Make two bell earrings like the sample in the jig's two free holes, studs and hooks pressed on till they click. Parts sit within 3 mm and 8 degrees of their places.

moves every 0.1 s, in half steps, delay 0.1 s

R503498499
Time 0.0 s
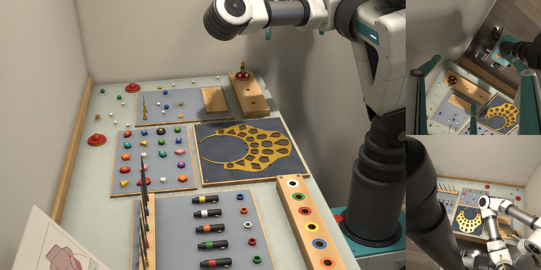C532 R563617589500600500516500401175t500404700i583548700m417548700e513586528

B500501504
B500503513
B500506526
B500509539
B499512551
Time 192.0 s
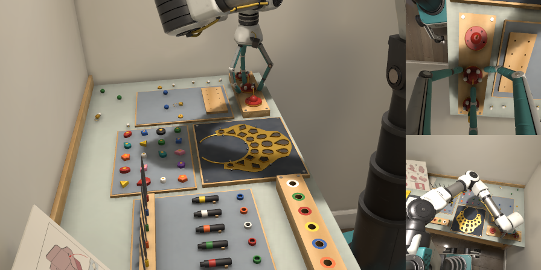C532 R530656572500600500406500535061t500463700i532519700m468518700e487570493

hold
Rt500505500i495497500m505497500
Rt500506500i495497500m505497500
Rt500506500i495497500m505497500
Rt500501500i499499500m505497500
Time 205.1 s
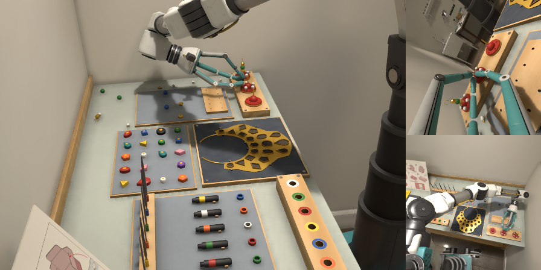C532 R524650573592538489463593505006t500491700i510505701m493504700e499578511

hold
hold
R504480502497498507500t500495500i501501498m495503500
R501466507491494516500t500491500i505503498m492505500
R494460519485488531500
R489464532480482544500
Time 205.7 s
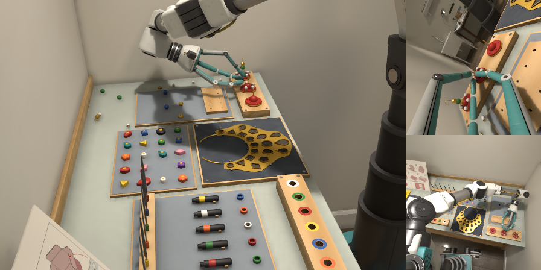C532 R524648574589544490456590500020t500483700i514508699m486508700e495574506

R487472542476476553500i501501500
R490480546474470558500e468454472
R491486544475464561500e475472470
R492490542479462563500e481480473
R492490542481458562500e488492476
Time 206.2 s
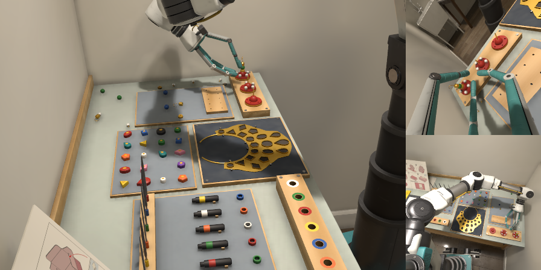C532 R520646583570571495430567477022t500483700i515508699m485509700e488566499

R493492543486456561500e493496484
R492496540489452558500e499510491
R493498543492452557500e506512502
R492502542496450557500e508512512
R493506545499452556500e513512521
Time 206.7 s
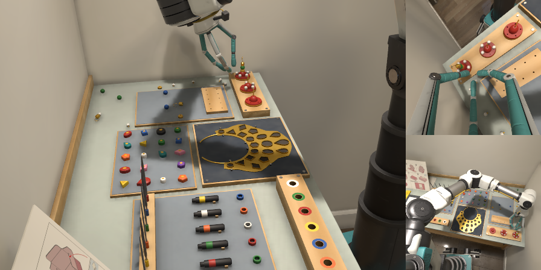C532 R515647592535594503421531448022t500483700i515509699m485509700e488567499

R492514542504456549500e519524523
R494520536505462541500e524538521
R497530523505472530500e523540514
R500534511503482519500
R501526503503490510500
